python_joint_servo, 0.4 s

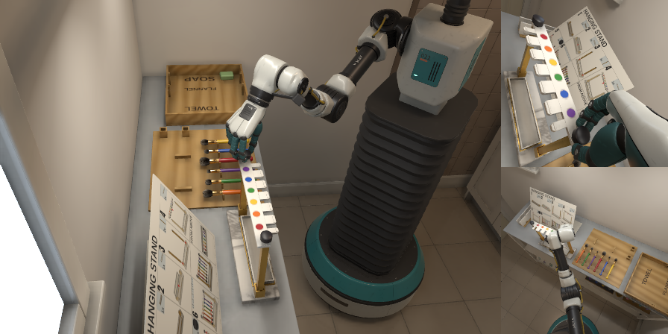R joints 61 3 75 2 -97 0, 663 -258 260, 0 0 -100, 100 -3 0, 23, tips 14 27 125, 24 65 125, 6 64 126, -10 40 66, -21 39 60. Torso joints 345. Base. Camera 1378 243 1016, -61 -41 -68, -60 80 6
arm.servo_j([1.064, 0.055, 1.308, 0.035, -1.689, 0.005])
arm.gripper.move(0.023)
arm.move_thumb(0.014, 0.027, 0.125)
arm.move_index(0.024, 0.065, 0.125)
arm.move_middle(0.006, 0.064, 0.126)
arm.move_ring(-0.010, 0.040, 0.066)
arm.move_little(-0.021, 0.039, 0.060)
torso.move(0.345)
base.move(0.000, 0.000, 0.000)

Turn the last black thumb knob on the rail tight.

arm.servo_j([1.150, -0.107, 1.010, -0.595, -1.720, 0.820])
arm.gripper.move(0.006)
arm.move_thumb(0.017, 0.044, 0.120)
arm.move_index(0.023, 0.058, 0.123)
arm.move_middle(0.006, 0.058, 0.122)
arm.move_ring(-0.010, 0.040, 0.062)
arm.move_little(-0.021, 0.039, 0.057)
